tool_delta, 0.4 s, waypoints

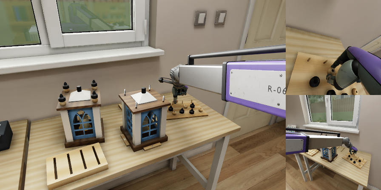R 191 487 921, 0 100 0, 33 0 94, 1, tips 15 32 122, 15 64 123, 7 32 70, -8 29 64, -17 31 56. Base. Camera 550, 0 44 90, 100 -1 0

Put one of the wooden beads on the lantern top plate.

R598423408498500500499t501511497i501490498m500500500r500500499l501500501 B500500500
